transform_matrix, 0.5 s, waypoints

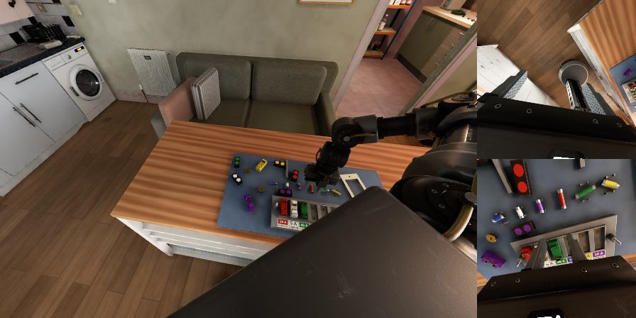R 298 -484 114, 0 1 -100, -65 -76 0, 40. L 462 432 568, 0 0 -100, 0 -100 0, 110. Base. Head -29 50. Camera 117 -37 742, 57 -31 -76, -48 -88 0
right matrix: 0.757 -0.654 -0.001 0.298 -0.654 -0.757 0.008 -0.484 -0.006 -0.005 -1.000 0.114; gripper: 0.040
left matrix: 1.000 0.000 0.001 0.462 0.000 -1.000 0.000 0.432 0.001 0.000 -1.000 0.568; gripper: 0.110
base: 0.000 0.000 0.000
head: -0.499 0.870

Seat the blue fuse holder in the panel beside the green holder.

right matrix: 0.683 -0.731 0.000 0.407 -0.731 -0.683 -0.001 -0.634 0.001 0.001 -1.000 0.079
left matrix: 1.000 0.000 0.000 0.463 0.000 -1.000 0.000 0.432 0.000 0.000 -1.000 0.568
